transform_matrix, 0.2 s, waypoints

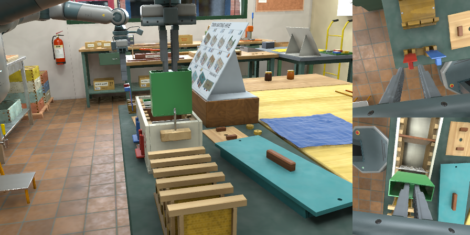R 525 -141 257, 0 0 -100, 99 -16 0, 11. L 537 533 144, 0 0 -100, -16 -99 0, 36. Base. Camera 253 -933 393, 32 90 -29, 94 -35 -3
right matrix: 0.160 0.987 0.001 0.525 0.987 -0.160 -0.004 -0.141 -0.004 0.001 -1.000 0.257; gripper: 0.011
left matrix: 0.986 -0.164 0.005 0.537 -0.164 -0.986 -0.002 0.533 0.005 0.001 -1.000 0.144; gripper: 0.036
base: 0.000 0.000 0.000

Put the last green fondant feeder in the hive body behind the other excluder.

right matrix: 0.160 0.987 0.001 0.525 0.987 -0.160 -0.003 -0.141 -0.003 0.001 -1.000 0.256; gripper: 0.007
left matrix: 0.986 -0.164 0.005 0.537 -0.164 -0.986 -0.001 0.533 0.005 0.000 -1.000 0.144
